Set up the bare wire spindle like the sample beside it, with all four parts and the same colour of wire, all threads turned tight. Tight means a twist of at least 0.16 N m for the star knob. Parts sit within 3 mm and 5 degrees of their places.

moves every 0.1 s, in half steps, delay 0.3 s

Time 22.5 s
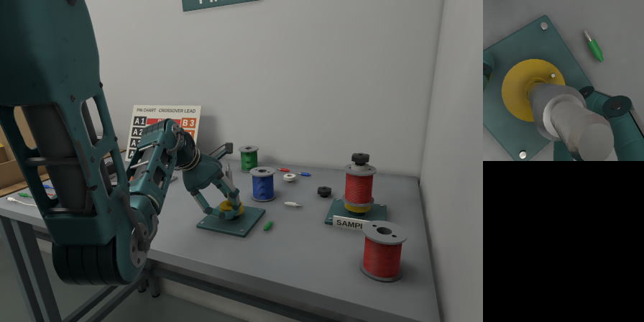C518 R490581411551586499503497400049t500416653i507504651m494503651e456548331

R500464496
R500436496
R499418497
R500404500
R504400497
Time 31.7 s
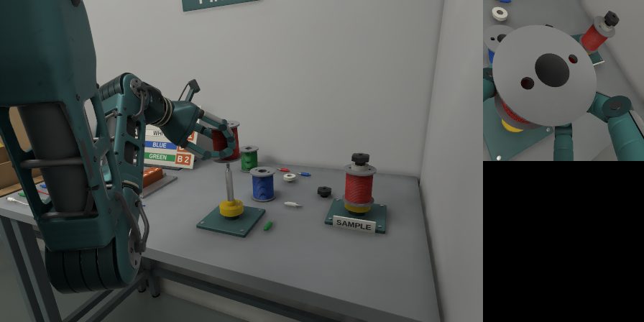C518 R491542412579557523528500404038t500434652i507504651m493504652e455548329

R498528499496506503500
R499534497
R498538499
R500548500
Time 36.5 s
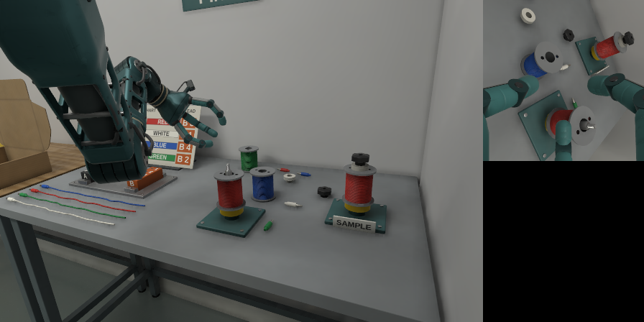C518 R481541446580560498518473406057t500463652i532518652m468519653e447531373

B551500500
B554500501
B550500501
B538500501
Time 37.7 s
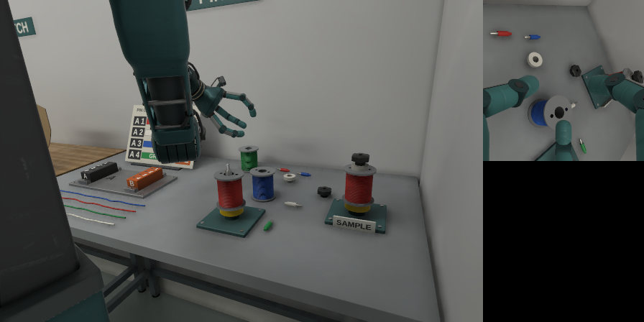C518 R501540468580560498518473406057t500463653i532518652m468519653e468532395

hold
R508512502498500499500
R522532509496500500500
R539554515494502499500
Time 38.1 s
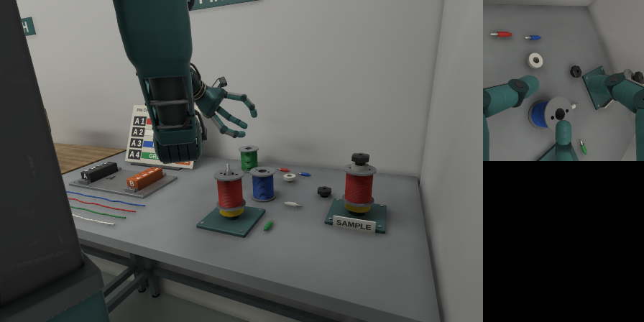C518 R502541469580560498518473406057t500463653i532518652m468519653e468532395

R548568520492502498500
R556578522489500499500
R556580522489500499500
R554578521491500500500
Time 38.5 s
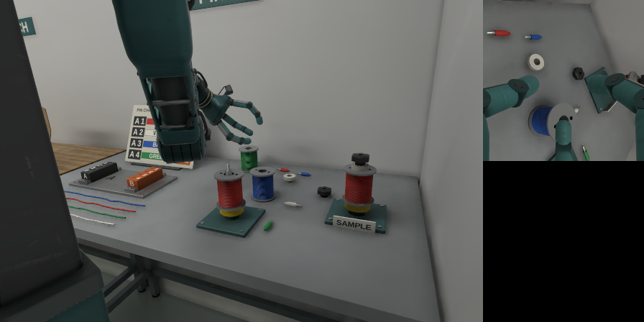C518 R507549471580559495517469406057t500463653i532518652m468519653e470532395

R551572519491500500500
R541556516494500499500
R528538512496500500500
R512518506
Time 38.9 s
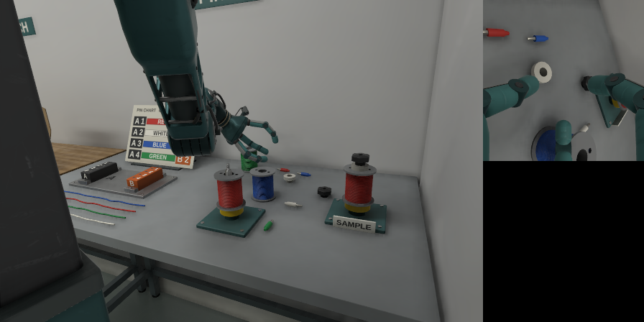C518 R519565475581558490516462409057t500463653i532518652m468519653e475530398

R504506500
hold
hold
R513510497
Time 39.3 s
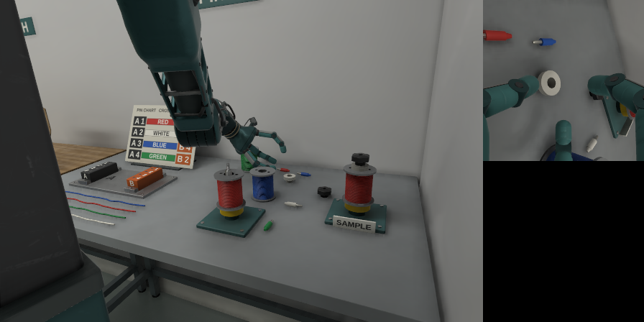C518 R524572477581557488516459410057t500463653i532518652m468519653e478526403

R526522497
R534530495
R534530495
R532528494
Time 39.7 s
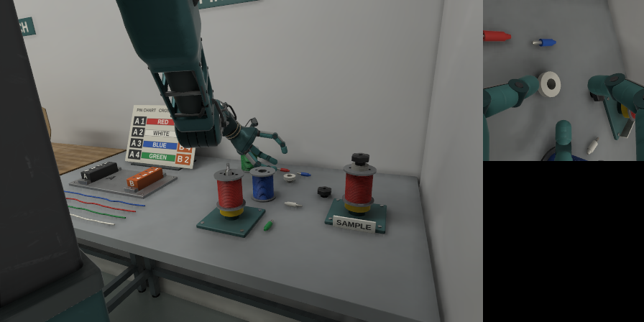C518 R525573477581557488516459410057t500463653i532518652m468519653e478526402

R527524496
R524520497
R521518497
R513512500
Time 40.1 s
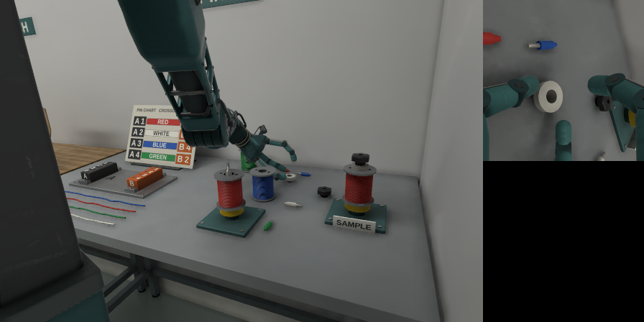C518 R533580475581558488516459410057t500463653i532518652m468519653e482526402

hold
hold
hold
Rt500506500i496498501m505497500
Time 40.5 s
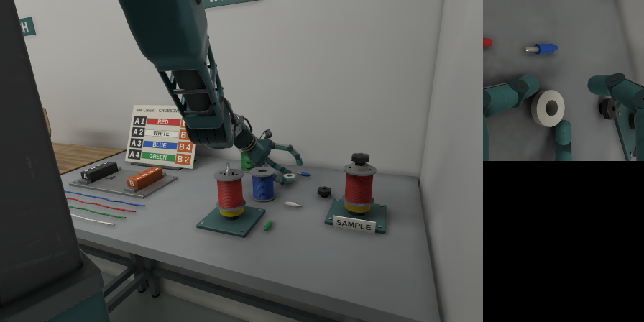C518 R536583475581557488516459410057t500463653i532518652m468519653e484525403

Rt500511500i491495501m509495500
Rt500503499i496498499m505497498
Rt500501500i499499500m502499500
Rt500501500i497498500m501500500
Rt500505499i494497499m505497499
Rt500509497i489493496m511494496
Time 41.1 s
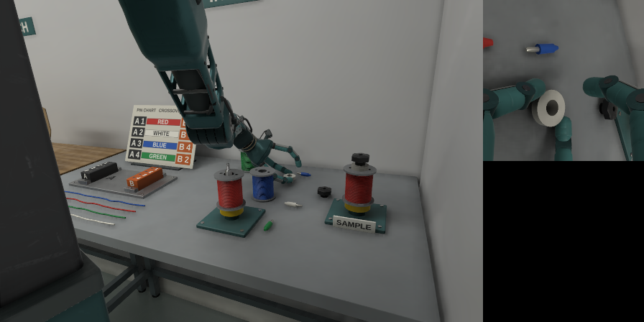C518 R536583475581558488516459410044t500471653i526515653m474515653e484525403

Rt500512496i486492494m515491494
R500490500
R500472500
R499448497i498499499
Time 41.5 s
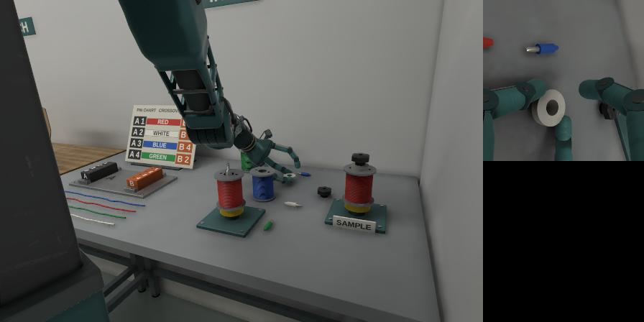C518 R536583475581558488516459410038t500471652i522512651m475514652e484525403

R499428497
R494416490501498498500
R487414482
R472424466498494499500
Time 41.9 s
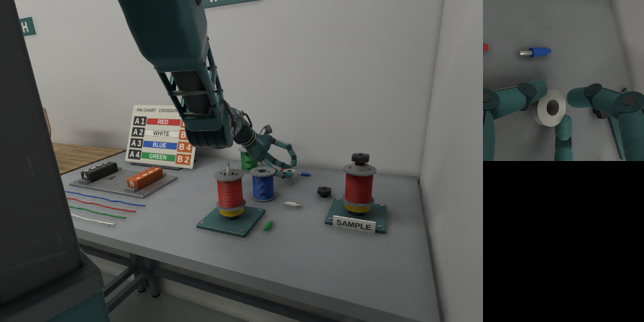C518 R535575475581558488516459410029t500472652i511507647m476514652e483527401

R459432448498492499500
R446448430500488500500
R438460419500488500500
R433468415498486499500
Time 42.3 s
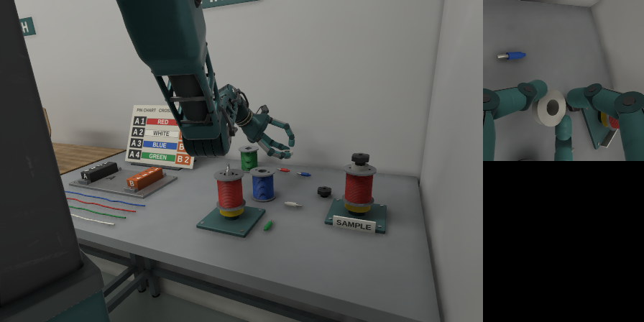C518 R533560472581557491518460410029t500472652i511507647m476514652e482531396

R433470415498486499500
R435472416498488499500
R435474416499488497500
R433474415498488499500
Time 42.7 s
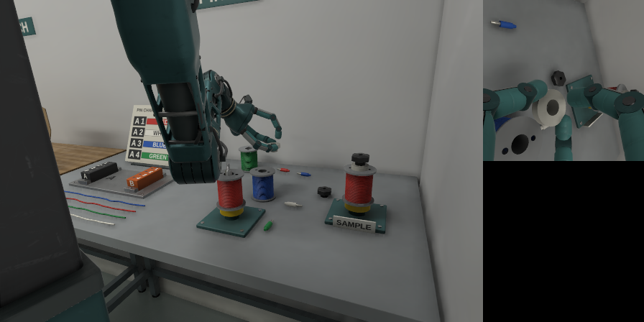C518 R520551456582558499527460413029t500472652i511507647m476514652e477540382

R433472415498486499500
R437472416500488500500
R440476420500488500500
R448480434498490499500
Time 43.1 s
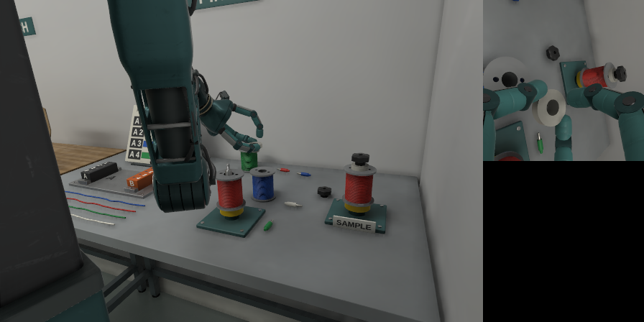C518 R506545439582557508536459416029t500472652i511507647m476514652e473545368

R462484451498494499500
R476490472500498500500
R490496488
hold
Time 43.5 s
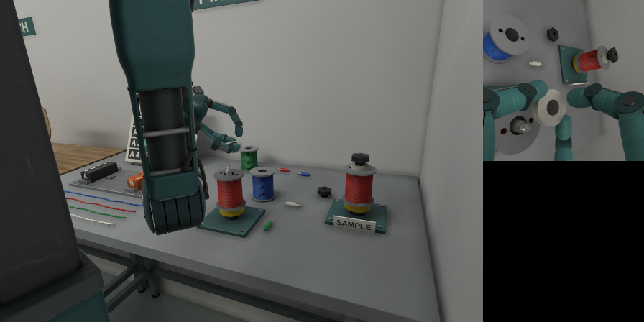C518 R494540423581557516545459420029t500472652i511507647m476514652e472547358

hold
hold
R499514502499500502500
R499528502498500504500
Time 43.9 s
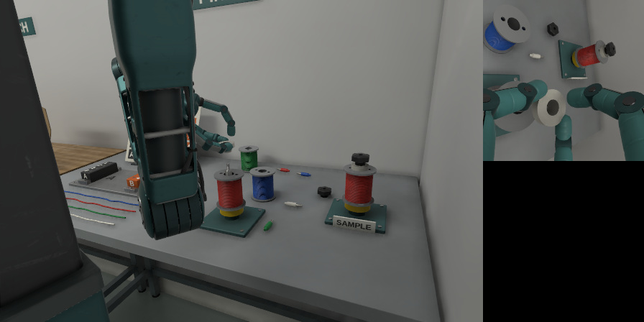C518 R491538419580557517545459421029t500472652i511507647m476514652e471548356

R502538501497500505500
R502538501
R502536501
R500534500
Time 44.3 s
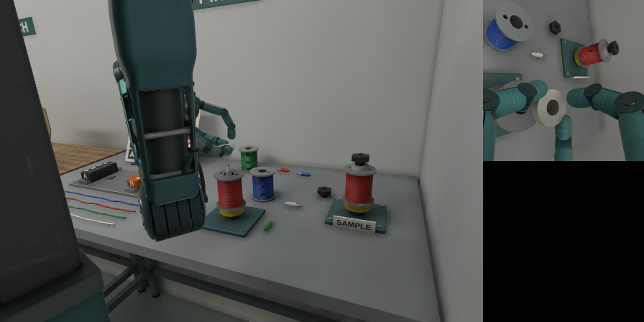C518 R491541419580558516546459421029t500472652i511507647m476514652e472548354

R500532500
R498530499
R500526500
R500522500
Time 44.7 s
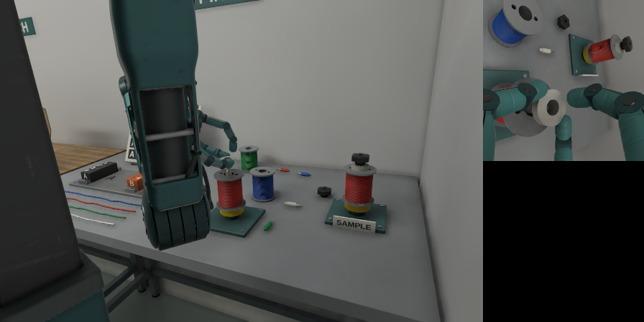C518 R491549420579560516546460421029t500472652i511507647m476514652e474548349

R500512500
R500504500499498502500
hold
hold
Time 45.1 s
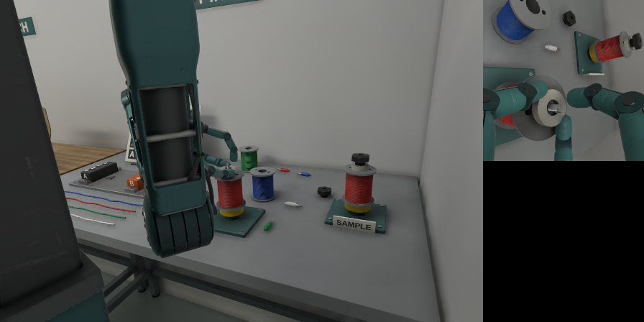C518 R491554419579560516546460421029t500472652i511507647m476514652e476549346

Rt500508497m510494496
R502500501t500503499m503498499
R502498501t500499500m499500500
R504492500t500498500i501501500
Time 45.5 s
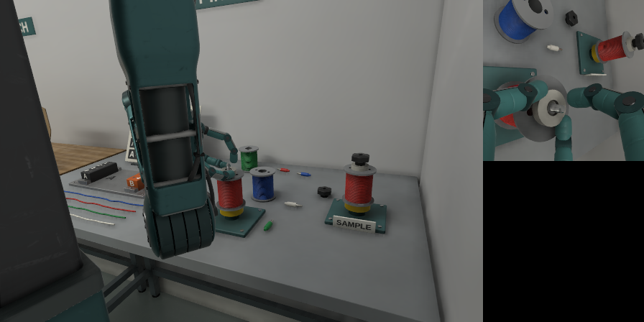C518 R491555420578560516547460421029t500473652i511507647m476514652e476549345

R503478499t500498500i502501500m499501500
R504462502502502501500t500498500i503502501m499501500
R521464511500504509500t500495500i508505502m495503500
R547480522499508520500t500493500i514508504m494504500
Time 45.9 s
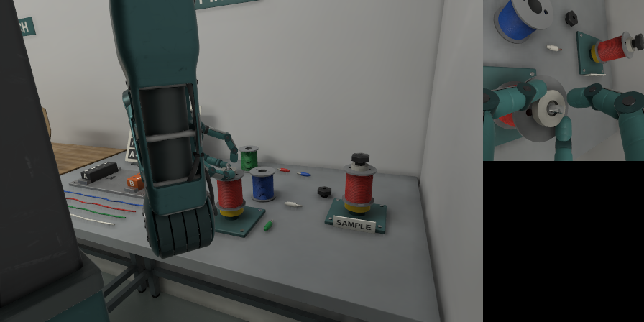C518 R492553419578560516547460422032t500471652i512507647m474515652e476549346

R570506531499510529500t500495500i515509504m496503500
R583524535499512533500t500497500i512507503
R589534536500512536500i507504502
R591536537499512538500i504502501
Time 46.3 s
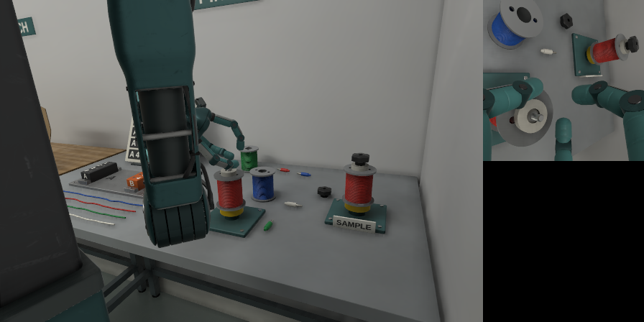C518 R496548421574565514548463420043t500466652i518511649m470517652e474548352

R591538537499514538500
R589538536499514538500
R589538536500512536500i501501500
R589536536502512537500
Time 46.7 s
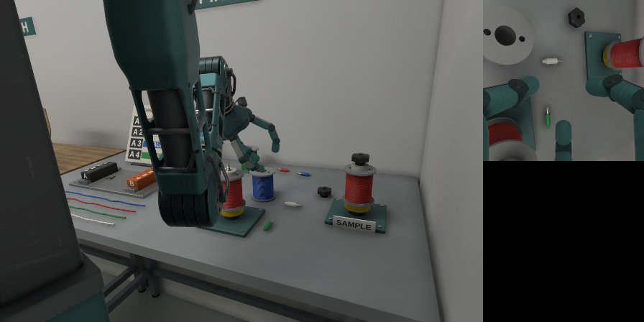C518 R513555429556582507548474416056t500463652i530517652m468518652e480547362

R589536536502512537500
R590536534500512536500
R587536535499512533500
R580534532500512531500
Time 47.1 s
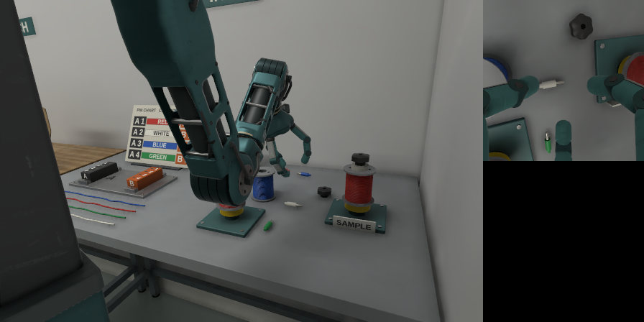C518 R531563436533594502545486412057t500463652i531518652m468518652e493542372

R562526524501508525500
R541518516500506518500
R521510508
hold
